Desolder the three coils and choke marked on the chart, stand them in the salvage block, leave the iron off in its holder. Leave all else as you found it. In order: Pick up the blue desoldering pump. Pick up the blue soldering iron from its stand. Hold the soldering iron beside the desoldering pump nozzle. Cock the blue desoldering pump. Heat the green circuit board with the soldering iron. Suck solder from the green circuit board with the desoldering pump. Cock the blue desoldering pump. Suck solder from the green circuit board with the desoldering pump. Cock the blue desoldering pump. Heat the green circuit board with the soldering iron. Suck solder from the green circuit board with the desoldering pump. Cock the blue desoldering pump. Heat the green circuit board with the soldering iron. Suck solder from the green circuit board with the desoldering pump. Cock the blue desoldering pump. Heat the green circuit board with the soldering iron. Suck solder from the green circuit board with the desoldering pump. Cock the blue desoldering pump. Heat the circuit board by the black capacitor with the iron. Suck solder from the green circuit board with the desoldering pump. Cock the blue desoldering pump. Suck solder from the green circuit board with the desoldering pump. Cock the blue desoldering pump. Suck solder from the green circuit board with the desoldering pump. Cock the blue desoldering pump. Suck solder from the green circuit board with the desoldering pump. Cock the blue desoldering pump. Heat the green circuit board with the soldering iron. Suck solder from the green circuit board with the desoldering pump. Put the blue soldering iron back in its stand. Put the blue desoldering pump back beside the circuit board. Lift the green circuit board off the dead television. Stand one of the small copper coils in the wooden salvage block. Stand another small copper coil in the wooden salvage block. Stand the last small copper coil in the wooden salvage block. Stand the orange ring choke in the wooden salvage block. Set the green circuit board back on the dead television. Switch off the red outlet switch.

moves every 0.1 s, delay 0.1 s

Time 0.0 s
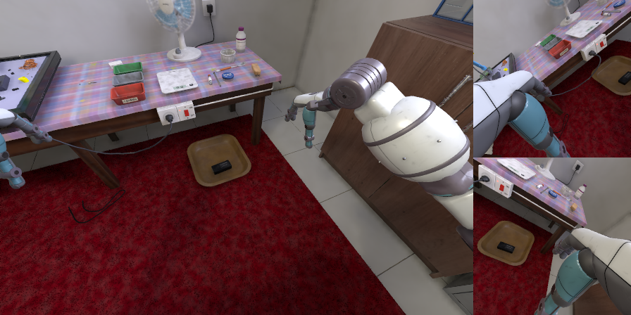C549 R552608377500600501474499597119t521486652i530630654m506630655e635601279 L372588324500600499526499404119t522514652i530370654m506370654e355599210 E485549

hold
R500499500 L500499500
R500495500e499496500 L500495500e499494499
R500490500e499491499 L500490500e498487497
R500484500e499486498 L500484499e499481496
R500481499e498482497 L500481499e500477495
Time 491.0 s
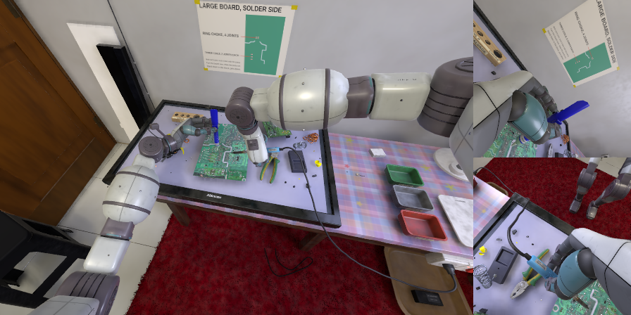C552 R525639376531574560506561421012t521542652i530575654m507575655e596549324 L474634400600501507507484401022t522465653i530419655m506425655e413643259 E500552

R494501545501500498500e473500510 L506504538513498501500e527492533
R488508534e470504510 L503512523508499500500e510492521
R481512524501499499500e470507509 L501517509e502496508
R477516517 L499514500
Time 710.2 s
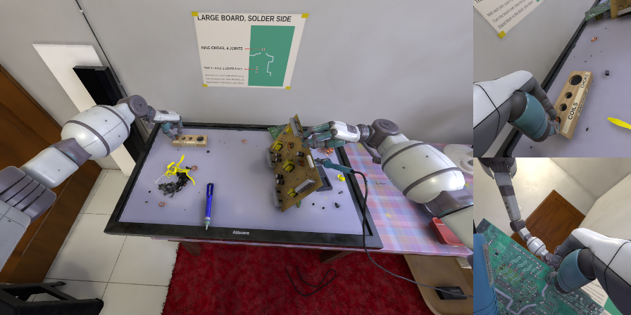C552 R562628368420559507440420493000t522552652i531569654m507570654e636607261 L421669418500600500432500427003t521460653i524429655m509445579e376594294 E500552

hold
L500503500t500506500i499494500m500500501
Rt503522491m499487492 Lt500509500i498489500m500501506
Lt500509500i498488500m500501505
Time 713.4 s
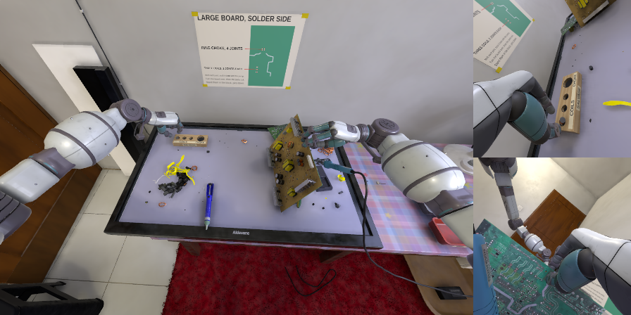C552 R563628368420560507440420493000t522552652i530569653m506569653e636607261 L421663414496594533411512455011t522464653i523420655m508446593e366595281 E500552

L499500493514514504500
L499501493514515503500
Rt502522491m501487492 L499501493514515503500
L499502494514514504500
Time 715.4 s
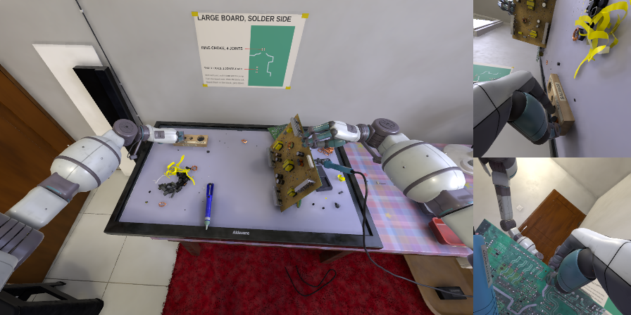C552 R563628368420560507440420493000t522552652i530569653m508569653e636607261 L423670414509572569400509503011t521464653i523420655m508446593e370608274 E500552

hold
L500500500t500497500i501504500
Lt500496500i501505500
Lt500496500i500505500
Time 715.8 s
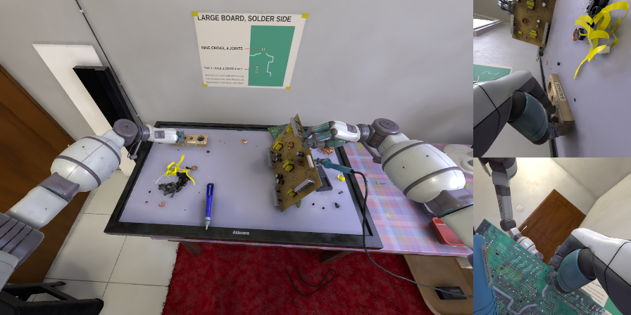C552 R563628368420560507440420493000t522552652i530569653m508569653e636607261 L423670414509572569400509503008t521463653i524422655m508446593e370608274 E500552

Lt500496500i500505500
Lt500501500i500505500
Li501506500
Li501506500
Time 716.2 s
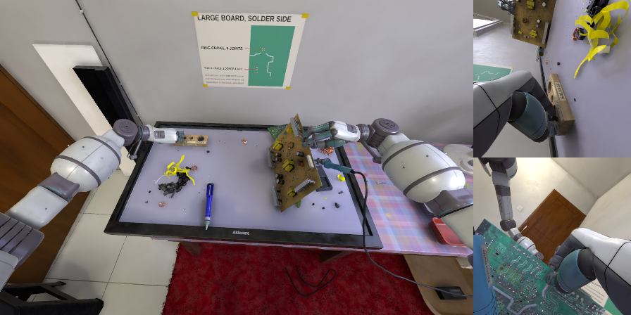C552 R563628368420560507440420493000t522552652i530569653m508569653e636607261 L423670414509572569400509503004t521461653i524427655m508446593e370608274 E500552

Li501507500
Lt501496499i501505498
Lt501494499i501505498m500500497
Lm500501496
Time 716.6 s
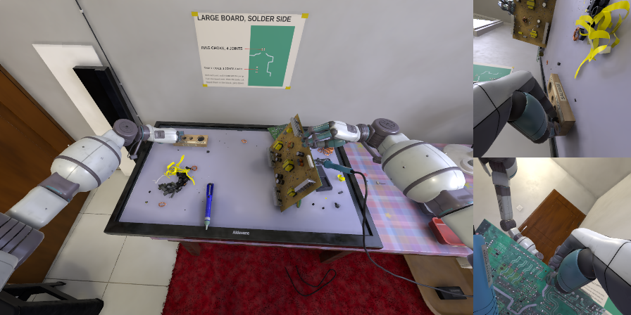C552 R563628368420560507440420493000t522552652i530569653m508569653e636607261 L423670414509572569400509503003t521461653i524431655m508446593e370608274 E500552

Li501505498m500500496
Lt500495499m500500496
hold
Lm500499497
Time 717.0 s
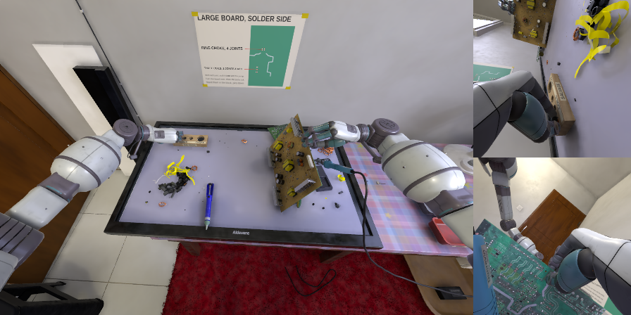C552 R563628368420560507440420493000t522552652i530569653m508569653e636607261 L423670414509572569400509503002t521461653i524431655m508446587e370608274 E500552

hold
hold
L500499501497500501500
L500497502494500501500
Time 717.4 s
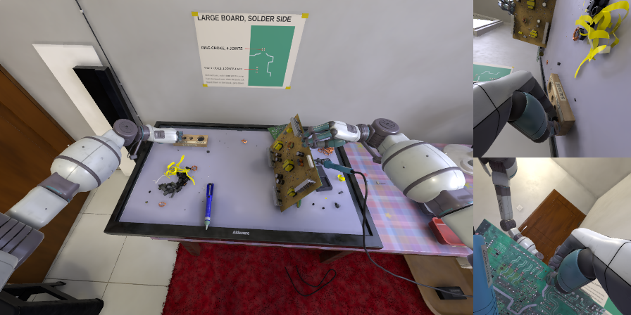C552 R563628368420560507440420493000t522552652i530569653m508569653e636607261 L423670414509572569400509503002t521461653i524431655m508445585e370608274 E500552

L500496503491500501500
L501496503489500500500
L500496504487500500500
L500497504486500501500
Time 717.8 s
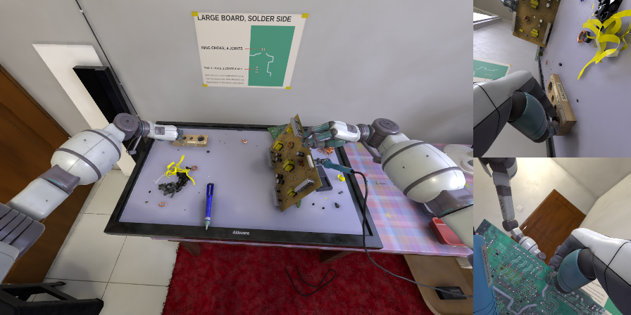C552 R563628368420560507440420493000t522552652i530569653m508569653e636607261 L423669415508580559400509502002t521460653i525431655m508445585e371603281 E500552

L500497504486500501500
L500497504487500501500
L500497504487500501500e512485524
L500497504487500501500e514485523
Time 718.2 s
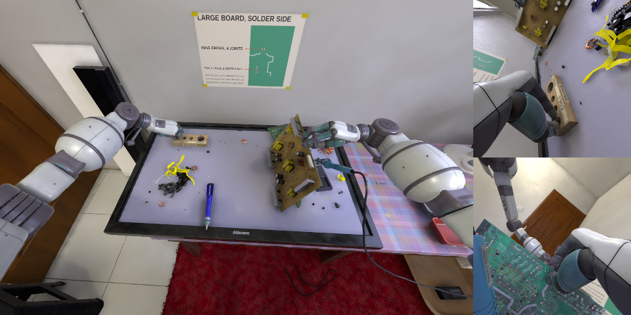C552 R563628368420560507440420493000t522552652i530569653m508569653e636607261 L423669416507590544400508500002t521460653i525431655m508445585e376598290 E500552

Le510490516
L501499500496500500500i500504499m500500501
L499500499
hold
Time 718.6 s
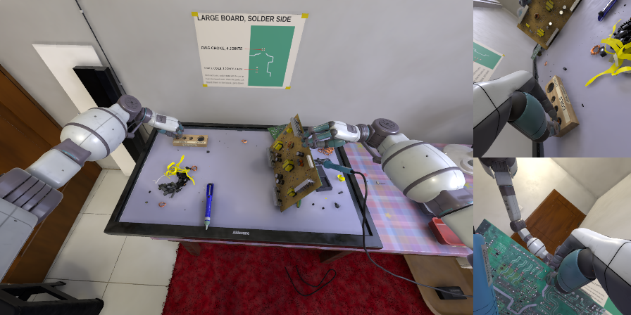C552 R563628368420560507440420493000t522552652i530569653m508569653e636607261 L423669416507594535400508499002t521460653i524431655m508445585e378596294 E500552

hold
L501499502494500502500
L501498504487500504500
R500499500 L503497506484500505500
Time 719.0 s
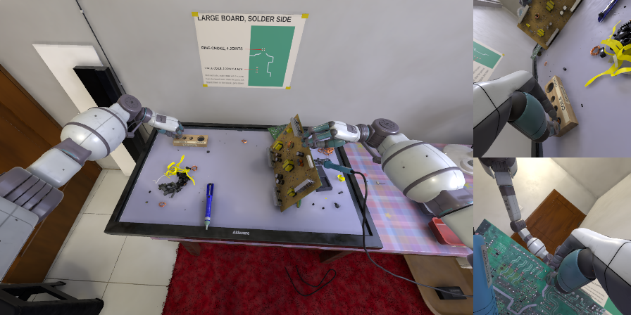C552 R563628368420560507440420493000t522552652i530569653m508569653e636607261 L423669417506595530400506499002t521460653i524431655m508445586e382593299 E500552

L502498506483500505500
L502499506483500505500
L501498506483500505500
L501500506486500505500
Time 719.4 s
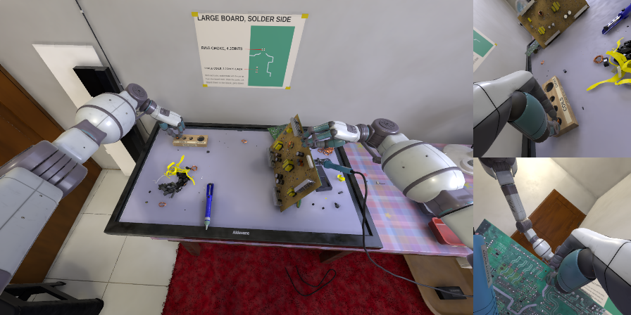C552 R562628368420560507440420493000t522552652i530569653m508569653e636607261 L423668418500600507400500498002t521460653i524431655m508445586e400585313 E500552

L502498504490500504500
L502498500494500503500t502495499i501505499m500500499
hold
hold
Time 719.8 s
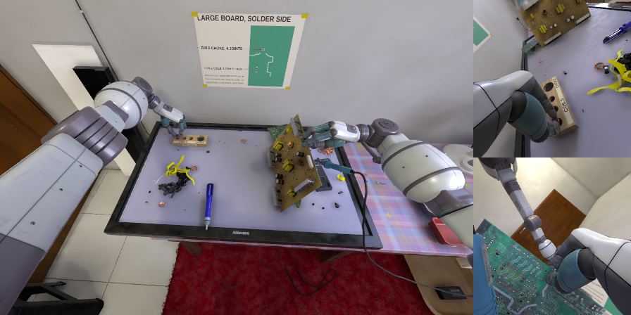C552 R562628368420560507440420493000t522552652i530569653m508569653e635607261 L423667418496600495400496499002t521460653i524430655m508445585e417576323 E500552

Lt500496499
L501500500
hold
hold
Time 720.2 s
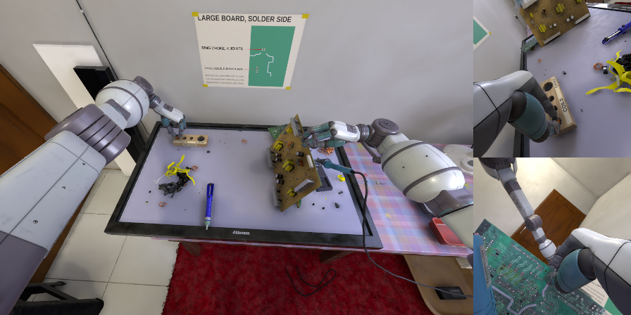C552 R562628368420560507440420493000t522552652i530569653m508569653e636607261 L423668418496600494400496499002t521460653i525431656m508445585e418576323 E500552

hold
L500501500
L501502499
Le497503498
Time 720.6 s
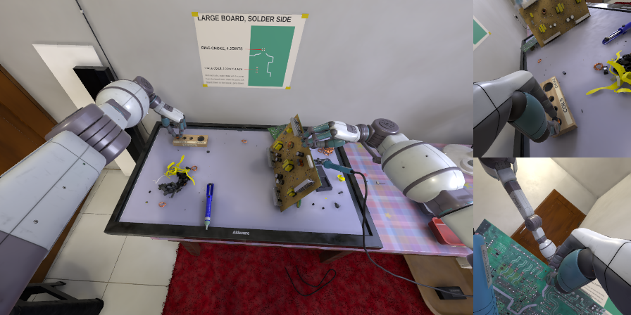C552 R563628368420560507440420493000t522552652i530569653m508569653e636607261 L423668418496600495400496499002t521460653i525431656m508445585e418576323 E500552

L500501499e494503498
Le497502499
hold
hold
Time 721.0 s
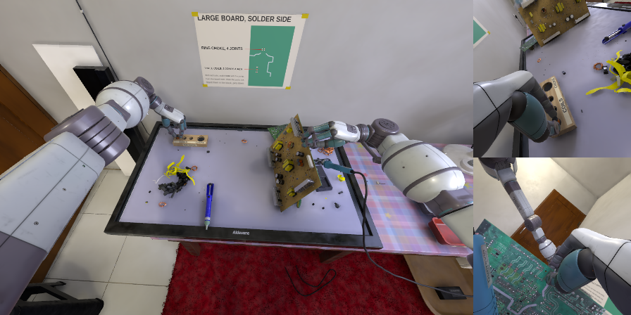C552 R563628368420560507440420493000t522552652i530569653m508569653e636607261 L423668418496600494400496499002t521460653i525431656m508445585e417577323 E500552

hold
hold
Lt500497499i500503499
Lt500499500i500501500
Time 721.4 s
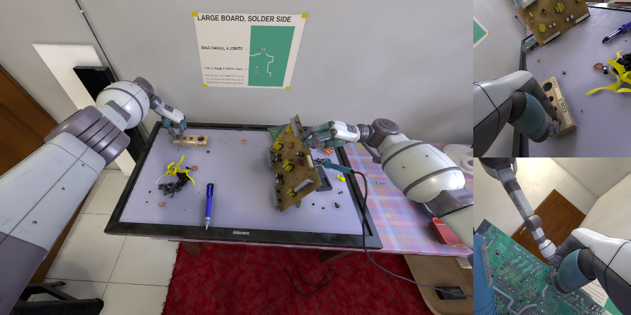C552 R562628368420560507440420493000t522552652i530569653m508569653e636607261 L423668418496600494400496499002t521460653i525431656m508445585e417577323 E500552

Lt500501500i500499500
hold
Lt500501500i500499500
Lt500501500i500499500
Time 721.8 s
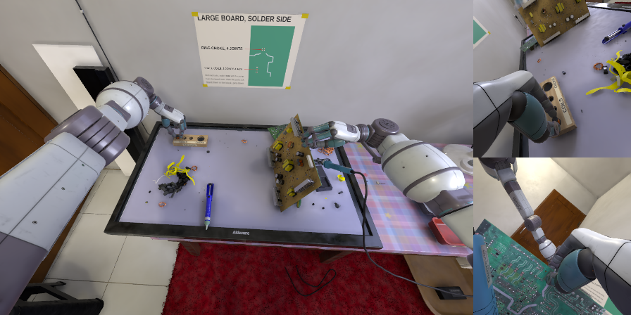C552 R562628368420560507440420493000t522552652i530569653m508569653e636607261 L423668418496600494400496499004t521462653i524429656m508445585e417577323 E500552

Lt501503500i500497500
Lt500506500i499492499m500500502
Lt500506500i499490499m500501504
Lt500503500i499493500m500502505
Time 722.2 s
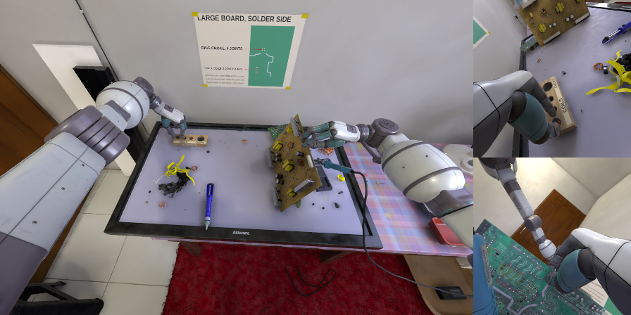C552 R562628368420560507440420493000t522552652i530569653m508569653e636607261 L423668418496600494400496499011t521466653i524424655m508445586e417577323 E500552

Lt500499500i499497500m500501504
Lm500500503
Lt500497500m500499502
Lm500499502
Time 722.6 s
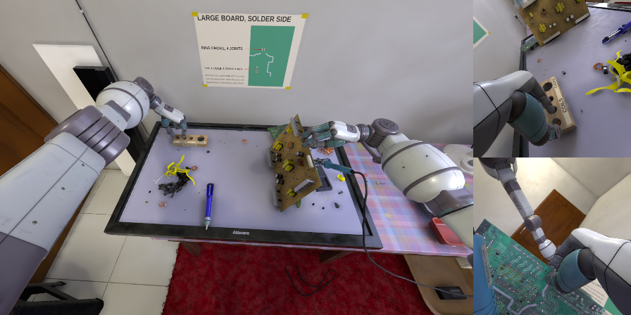C552 R562628368420560507440420493000t522552652i530569653m508569653e636607261 L423668418496600494400496499013t521466653i523419655m508446591e417577323 E500552

hold
L500499500e508496504
hold
hold
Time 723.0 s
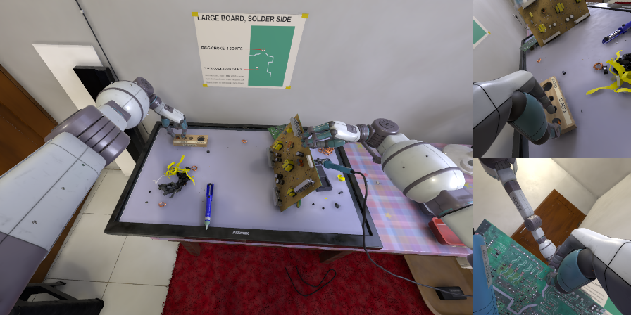C552 R562628368420560507440420493000t522552652i530569653m508569653e636607261 L423668418496600495400496499012t521465653i523419655m508446593e419576324 E500552

hold
L499500500
hold
hold
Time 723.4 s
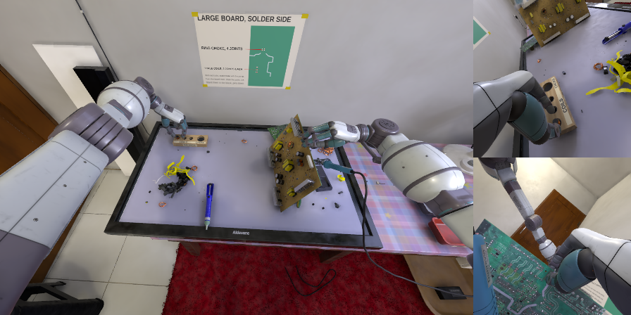C552 R562628368420560507440420493000t522552652i530569653m508569653e636607261 L423668418496600494400496499012t521465653i523419655m508446593e419576324 E500552

hold
L500493501e482504494
L499485500e465508488
L498481497e460508485
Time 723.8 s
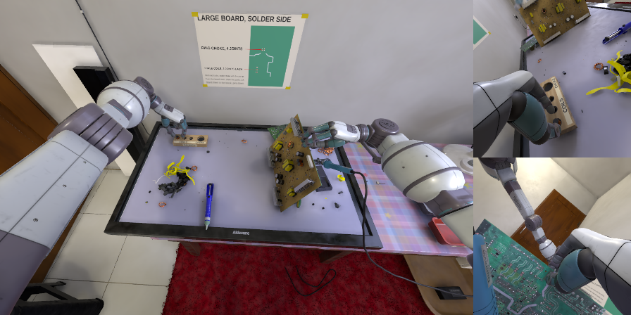C552 R562628368420560507440420493000t522552652i530569653m508569653e636607261 L423667418496600495400495498012t521465653i523419655m508446593e417576323 E500552

L501482495499499500500e467506487
L511488494495494501500
L521495491490489502500
L528499490488486502500
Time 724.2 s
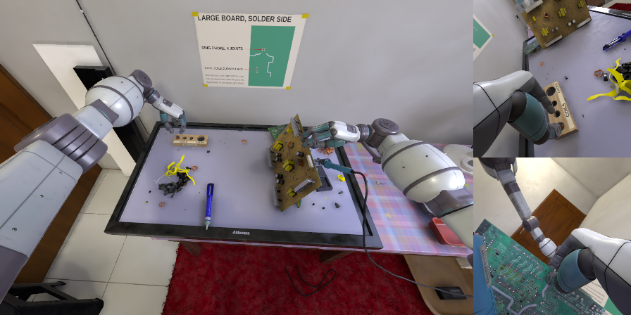C552 R563628368420560507440420493000t522552652i530569653m508569653e636607261 L426661416494599490400493494012t521465653i523419655m508446593e404579318 E500552

L528499490488485503500
L528499489488485503500
L528498489489485503500
L529498488489485503500
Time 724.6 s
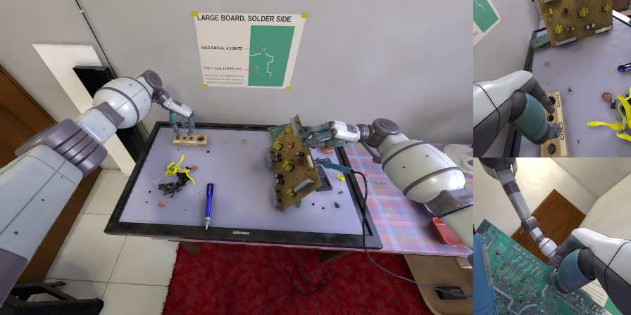C552 R562628368420560507440420493000t522552652i530569653m508569653e636607261 L437660411493596472404486475012t521465653i523419655m508446593e403582316 E500552

L529498488489484503500e495503496
L529497488489484503500
L529497488490484503500
L529497487490484503500
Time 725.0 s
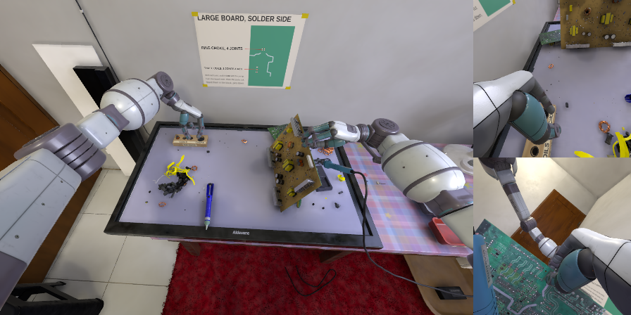C552 R562628368420560507440420493000t522552652i530569653m508569653e636607261 L449659406496590457413476457012t521465653i523419655m508446593e402583315 E500552

L529497487490483503500
L530496487490483503500
L531497487490483503500
L530497487491483503500
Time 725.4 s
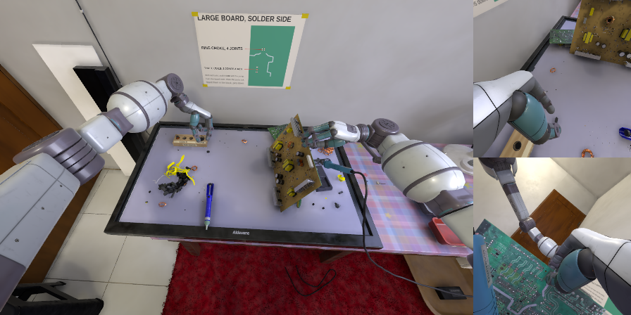C552 R562628368420560507440420493000t522552652i530569653m508569653e636607261 L461657401503583445426465443012t521465653i523419655m508446593e401585314 E500552

L530496486491483503500e495502497
L529495486491483503500
L529495486491483503500
L529496486491483503500
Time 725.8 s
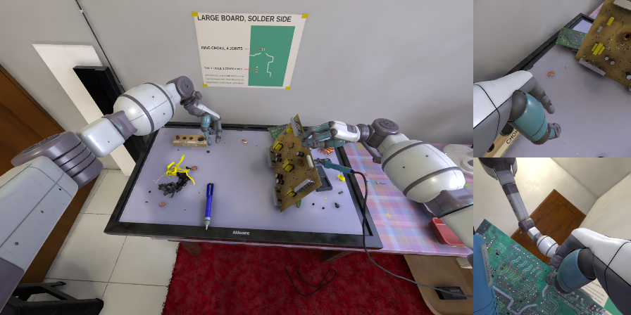C552 R562628368420560507440420493000t522552652i530569653m508569653e636607261 L474656395514576437443454432012t521465653i523419655m508446593e400586312 E500552

L529496485492483503500
L529495485492483502500
L528495485492482502500
L527495485492482502500e496501498
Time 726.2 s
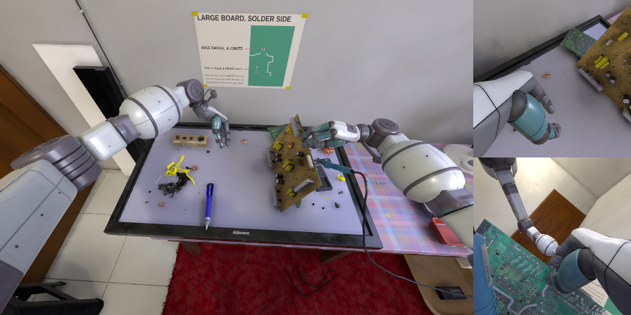C552 R562628368420560507440420493000t522552652i530569653m508569653e636607261 L485654390525570433460445427012t521465653i523419655m508446593e399588311 E500552

L527495485492482502500
L527494485492482502500
L527494484492482502500
L526493484492482502500
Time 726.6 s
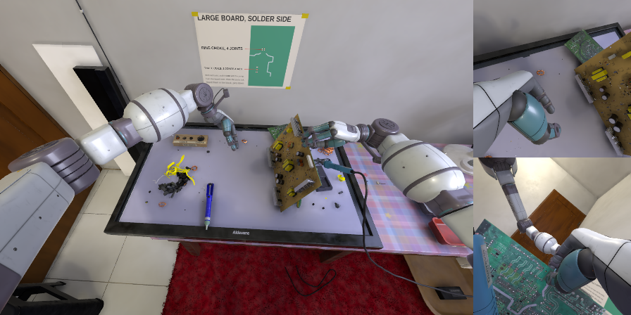C552 R562628368420560507440420493000t522552652i530569653m508569653e636607261 L496652384539564434481436426012t521465653i523419655m508446593e397589310 E500552

L524493484492482501500
L524493484492482501500
L523493483493482501500
L522493483493483501500e497501498
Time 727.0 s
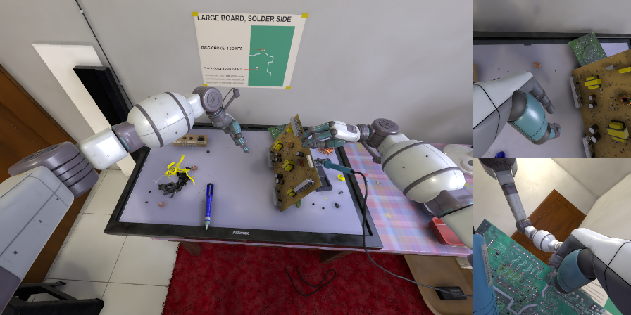C552 R562628368420560507440420493000t522552652i530569653m508569653e636607261 L509648377556558441503427432012t521465653i523419655m508446593e397591308 E500552

L521493483492482500500
L520492483492482500500
L520492482492482500500
L519490483493482500500
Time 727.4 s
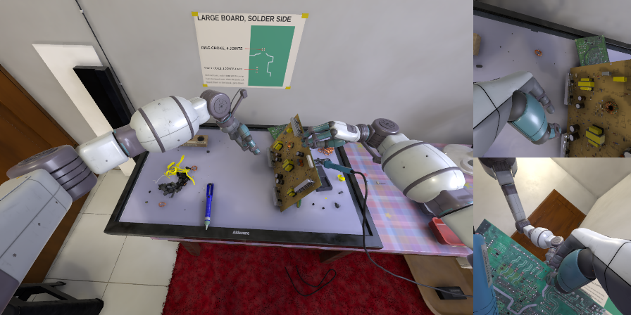C552 R562628368420560507440420493000t522552652i530569653m508569653e636607261 L518645370570552451520420443012t521465653i523419655m508446593e395592307 E500552

L518490483493482500500
L516490482492482499500
L516491481492483499500
Rt501521492i500483493m499488493 L515491481492483499500e499504497
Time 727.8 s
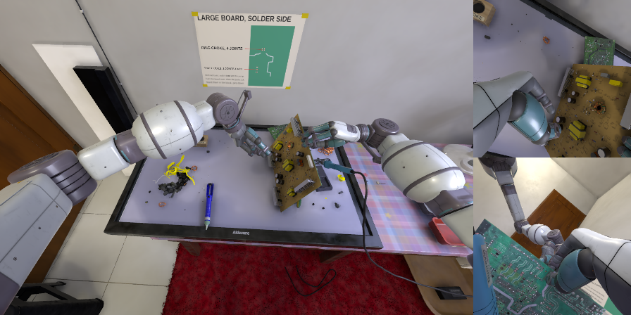C552 R562628368420560507440420493000t522552652i530569653m508569653e636607261 L525641364581548465532415458012t521465653i523419655m508446593e395595305 E500552

L514489481492483498500
L512489481492482498500
Ri498485493m500489493 L512490480492482498500
L511490480492483498500
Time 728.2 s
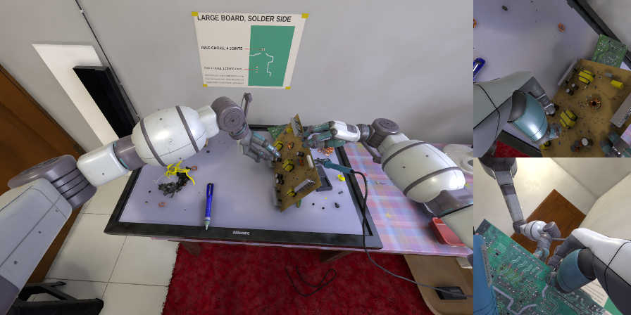C552 R563628368420560507440420493000t522551652i532569654m506569653e636607261 L531637358588543482539411476012t521465653i523419655m508446593e394598303 E500552

L510489480492483498500
Ri499484493m502490494 L510490482492484497500
L511493484493486497500
L512497489495491498500e507505500
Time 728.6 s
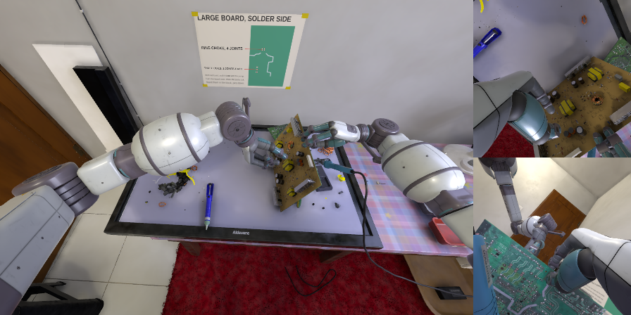C552 R562628368420560507440420493000t522552652i531569654m506570653e636607261 L535633351592539499539408495012t521465653i523419655m508446593e395602301 E500552

Rt502521491m500488493 L514500493497495499500
L516503497
L516506499
Rm502490494 L516507501500500500500
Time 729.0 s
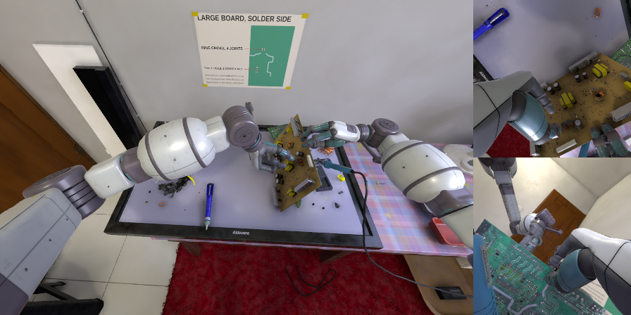C552 R562628368420560507440420493000t522551652i531569654m504569653e636607261 L541633348593538504538407501012t521465653i523419655m508446593e400604302 E500552

L515507501
L510504500
L504501500
Rm500488494
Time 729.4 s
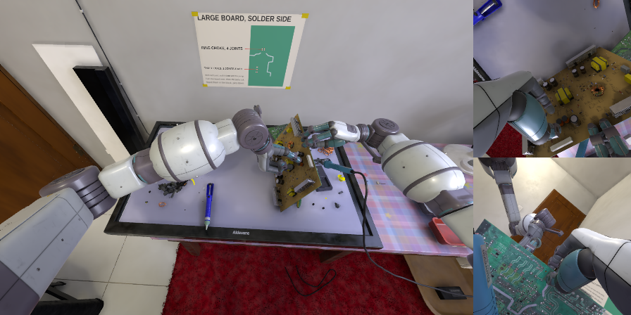C552 R562628368420560507440420493000t522552652i531569654m506570653e636607261 L546635349592538504538407501012t521465653i523419655m508446593e404605303 E500552

hold
hold
Rm502490494 L504501501
L508503502
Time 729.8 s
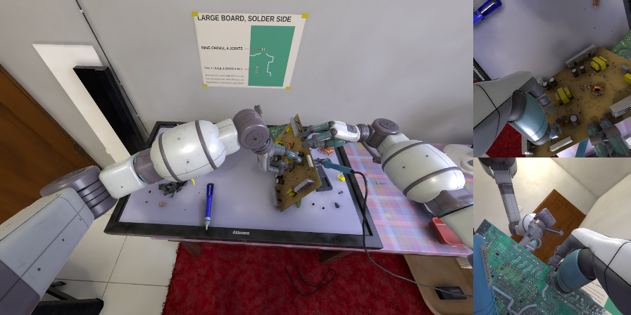C552 R562628368420560507440420493000t522551652i531569654m505569653e636607261 L546635349593538504538407501012t521465653i523419655m508446593e404605303 E500552

L510504502
Rm500489493 L509503502501500500500
L507502501
L506502501e505498503
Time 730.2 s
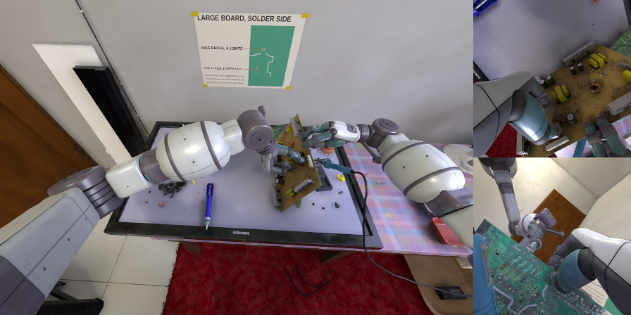C552 R562628368420560507440420493000t522551652i531569654m505569653e636607261 L550636350593538504538407501012t521465653i523419655m508446593e408606304 E500552

hold
L501500500
hold
hold
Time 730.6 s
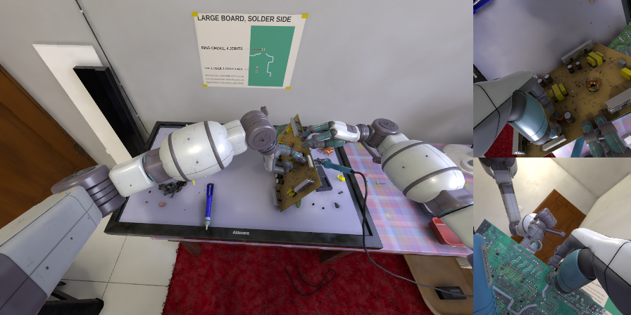C552 R562628368420560507440420493000t522551652i531569654m505569653e636607261 L551637350593538504538407500012t521465653i523419655m508446593e408605304 E500552

hold
Lt500497500i500503500
Lt500495500i501505500
L501500499i501505500
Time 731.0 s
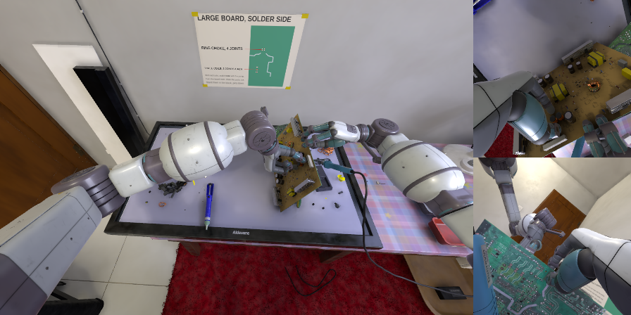C552 R562628368420560507440420493000t522551652i531569654m505569653e636607261 L551637350593538504538407500009t521463653i523421655m508446593e408605304 E500552

Lt500496500i501505500
Lt500496500i500505500
Lt500496500i500505500
Lt500501500i500503500
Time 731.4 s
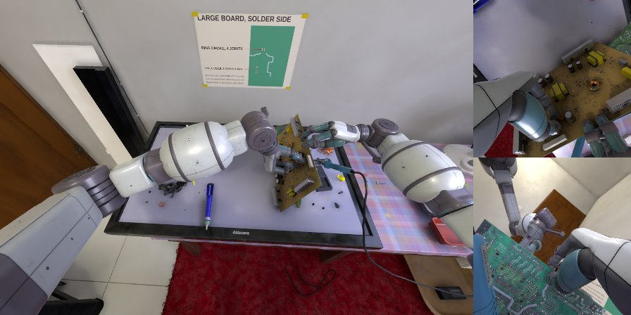C552 R562628368420560507440420493000t522551652i531569654m505569653e636607261 L552637350593538504538407500002t522459653i524426655m508446593e409606304 E500552

Lt500497499i500503499m500500499
Lm500500496
Lt500494499i500504499
Lm500500496
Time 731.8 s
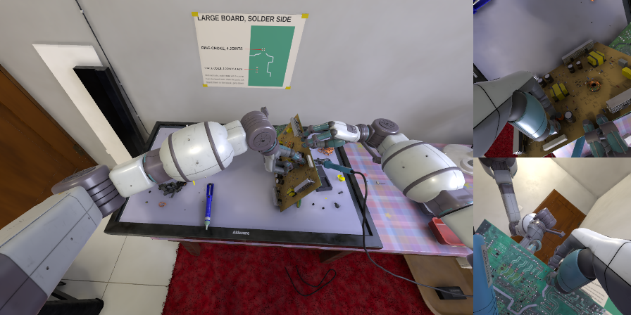C552 R562628368420560507440420493000t522551652i531569654m505569653e636607261 L552637350593538504538407500001t521458653i524427655m508445590e409606304 E500552

Li501504499m500500497
Rt501521491m502489494 Lm500500497
hold
hold
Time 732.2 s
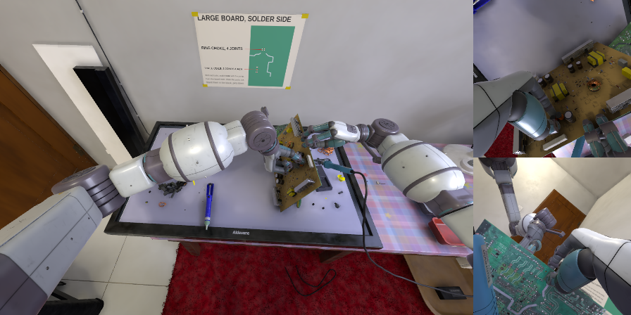C552 R562628368420560507440420493000t522551652i531569654m505569653e636607261 L552637350593538504538407500001t521457654i524428655m508445586e409606304 E500552

Lt501493498i501507498m500500499
L499500500t501492498i501508498m500500497
L498499500m500500496
L495498500m500500496
